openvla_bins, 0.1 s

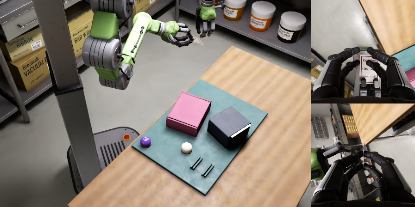R 152 -300 1585, 82 13 55, -47 71 53, 0, tips 19 -5 146, 18 7 145, -18 5 147, -18 -7 146. L 224 -330 1619, 0 68 73, 31 70 -65, 15, tips 19 16 147, 18 -15 146, -18 -16 146, -18 16 146. Base. Camera 1972, 0 -68 -73

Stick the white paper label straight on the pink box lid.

128 128 128 128 128 128 0 128 128 128 128 128 128 128 128 128 128 128 128 128 128 128 128 128 128 32 128 128 128 128 128 128 128 128 128 128 128 128 128 128 127
